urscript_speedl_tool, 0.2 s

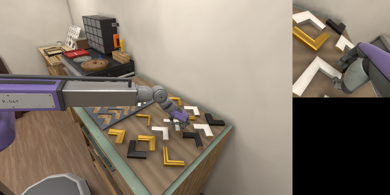R 172 545 538, 2 100 0, 100 -2 -7, 32, tips 15 24 122, 23 71 123, 6 71 123, -8 31 79, -18 32 71. Base. Camera 590, 0 57 82, 100 -1 0

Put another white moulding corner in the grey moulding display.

speedl(in_tool([-0.003, -0.004, 0.049, 0.00, 0.00, 0.00]), a=5)
rq_move(168)
set_thumb([0.000, 0.000, 0.000])
set_index([0.000, 0.000, 0.000])
set_middle([0.000, 0.000, 0.000])
set_ring([0.000, 0.000, 0.000])
set_little([0.000, 0.000, 0.000])
set_base([0.000, 0.000, 0.00])
